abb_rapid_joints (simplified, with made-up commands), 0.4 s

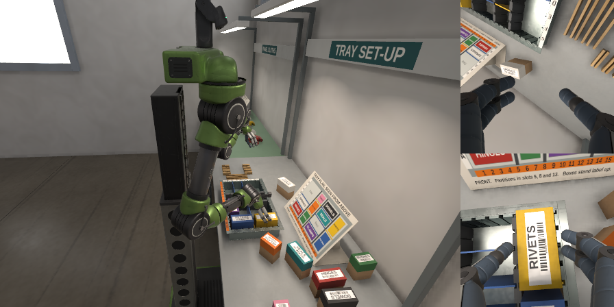R joints -42 -30 114 21 -39 109, 329 -25 973, 51 1 -86, 1 -100 0, 64, tips 0 -41 146, 12 40 146, -12 40 146. L joints 57 4 118 0 -106 -126, 350 502 1135, 35 -42 -84, -20 84 -50, 59, tips 0 39 145, 12 -38 147, -12 -38 146. Torso joints 842. Base. Camera 27 -919 1791, 11 89 -45, 99 -11 2
T_ROB_R: MoveAbsJ [-42.0,-29.7,113.7,21.3,-38.5,109.0], v10, fine, tool0;
T_ROB_R: g_MoveTo 63.7;
T_ROB_R: Set_thumb [0.0,-41.2,145.7];
T_ROB_R: Set_index [11.5,39.6,146.3];
T_ROB_R: Set_middle [-11.5,39.7,146.4];
T_ROB_L: MoveAbsJ [56.9,3.8,117.6,-0.2,-106.0,-125.5], v10, fine, tool0;
T_ROB_L: g_MoveTo 59.2;
T_ROB_L: Set_thumb [0.0,38.6,145.3];
T_ROB_L: Set_index [11.5,-37.6,146.6];
T_ROB_L: Set_middle [-11.5,-37.7,146.4];
Set_torso [842.0];
Set_base [0.0,0.0,0.0];

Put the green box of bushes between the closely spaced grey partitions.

T_ROB_R: MoveAbsJ [-31.1,-32.2,121.1,20.8,-44.0,115.5], v150, fine, tool0;
T_ROB_R: g_MoveTo 97.1;
T_ROB_R: Set_thumb [0.0,-57.2,145.7];
T_ROB_R: Set_index [11.5,56.6,146.3];
T_ROB_R: Set_middle [-11.5,56.7,146.4];
T_ROB_L: g_MoveTo 59.7;
T_ROB_L: Set_thumb [0.0,38.9,145.3];
T_ROB_L: Set_index [11.5,-37.7,146.6];
T_ROB_L: Set_middle [-11.5,-37.9,146.3];
Set_base [0.1,-0.1,0.0];
